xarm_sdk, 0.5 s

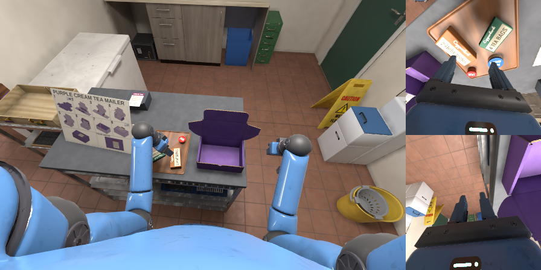R 492 -275 148, 38 0 -92, 1 100 0, 30. L 486 235 98, 22 -15 -96, 60 80 1, 76. Base. Camera 101 6 837, 55 6 -84, 10 -99 0
right.set_servo_cartesian([491.6, -275.3, 147.9, 179.8, 22.4, 179.3])
right.set_gripper_position(274)
left.set_servo_cartesian([486.1, 235.0, 98.2, 179.4, 15.3, 143.3])
left.set_gripper_position(685)
base.move(0.0, 0.0, 0.0)

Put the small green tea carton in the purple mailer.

right.set_servo_cartesian([488.7, -284.6, 148.6, 180.1, 22.2, 179.2])
left.set_servo_cartesian([482.8, 287.6, 85.4, 180.2, 12.0, 129.2])
left.set_gripper_position(684)
base.move(0.1, 0.1, 0.0)
